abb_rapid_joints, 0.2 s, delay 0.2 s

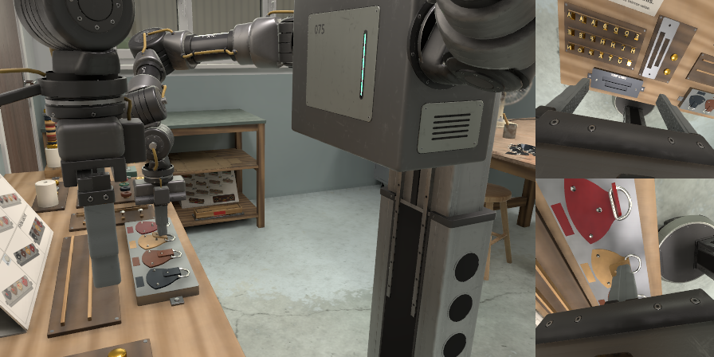R joints 87 45 -119 121 -64 -17 75, 397 -302 40, 0 0 -100, -100 4 0, 0. L joints 117 30 -115 101 -75 20 158, 535 249 272, 0 0 -100, 0 -100 0, 110. Torso joints 732. Base. Camera 539 655 450, -38 -88 -29, -92 39 1
T_ROB_R: MoveAbsJ [87.4,44.7,-119.3,120.7,-63.6,-17.0,74.9], vmax, fine, tool0;
T_ROB_R: g_MoveTo 0.0;
T_ROB_L: MoveAbsJ [116.7,30.5,-115.3,100.9,-74.8,20.3,158.1], vmax, fine, tool0;
T_ROB_L: g_MoveTo 110.0;
Set_torso [731.9];
Set_base [0.0,0.0,0.0];

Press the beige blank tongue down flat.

T_ROB_R: MoveAbsJ [86.6,44.6,-119.3,120.1,-63.1,-17.6,74.3], vmax, fine, tool0;
